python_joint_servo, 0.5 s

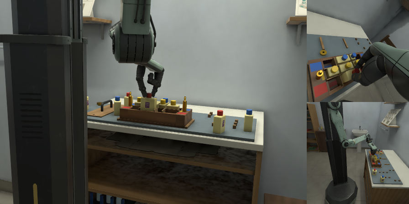R joints -101 7 96 -37 -95 76, 107 480 134, 0 0 -100, 94 34 1, 6, tips 20 37 149, 22 71 151, 8 54 75, -14 51 67. Torso joints 808. Base. Camera 113 -706 327, 1 98 -19, 100 0 3
arm.servo_j([-1.768, 0.122, 1.673, -0.646, -1.661, 1.320])
arm.gripper.move(0.006)
arm.move_thumb(0.020, 0.037, 0.149)
arm.move_index(0.022, 0.071, 0.151)
arm.move_middle(0.008, 0.054, 0.075)
arm.move_ring(-0.014, 0.051, 0.067)
torso.move(0.808)
base.move(0.000, 0.000, 0.000)

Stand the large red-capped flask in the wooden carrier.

arm.servo_j([-1.767, 0.114, 1.596, -0.643, -1.590, 1.371])
arm.gripper.move(0.000)
arm.move_thumb(0.021, 0.053, 0.144)
arm.move_index(0.024, 0.055, 0.145)
arm.move_middle(0.008, 0.054, 0.076)
